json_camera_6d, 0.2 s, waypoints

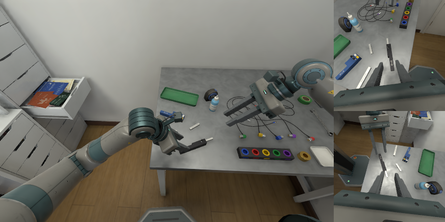R 241 28 558, -57 51 64, 6 -76 65, 38. L 67 133 595, 52 39 76, 36 71 -61, 45. Camera 606, 0 -65 -76
{"right": {"position": [0.241, 0.028, 0.558], "rotation": [-0.817, -0.413, -0.402, 0.063, -0.757, 0.651], "gripper": 0.038}, "left": {"position": [0.067, 0.133, 0.595], "rotation": [0.772, -0.593, -0.231, 0.360, 0.706, -0.610], "gripper": 0.045}}

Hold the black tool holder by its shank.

{"right": {"position": [0.240, 0.029, 0.559], "rotation": [-0.821, -0.409, -0.399, 0.060, -0.757, 0.651], "gripper": 0.038}, "left": {"position": [0.068, 0.135, 0.596], "rotation": [0.775, -0.589, -0.229, 0.355, 0.706, -0.613], "gripper": 0.045}}
